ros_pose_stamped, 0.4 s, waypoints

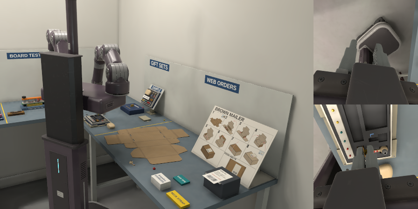R 333 176 74, 1 -2 -100, 87 -49 1, 7. L 181 396 96, 0 0 -100, 58 -81 0, 35. Base. Camera -1155 -1071 742, 85 45 -29, 48 -88 4
right_pose: {position: {x: 0.3328, y: 0.1756, z: 0.0740}, orientation: {x: 0.865, y: 0.502, z: -0.002, w: 0.010}}
right_gripper: {position: 0.0070}
left_pose: {position: {x: 0.1814, y: 0.3964, z: 0.0965}, orientation: {x: -0.952, y: -0.307, z: 0.001, w: 0.001}}
left_gripper: {position: 0.0351}
base: {forward: 0.0000, left: 0.0000, turn_left: 0.000}

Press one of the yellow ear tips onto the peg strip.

right_pose: {position: {x: 0.3258, y: 0.2501, z: 0.0654}, orientation: {x: 0.865, y: 0.502, z: 0.000, w: 0.005}}
right_gripper: {position: 0.0065}
left_pose: {position: {x: 0.1814, y: 0.3965, z: 0.0963}, orientation: {x: -0.952, y: -0.307, z: 0.001, w: 0.000}}
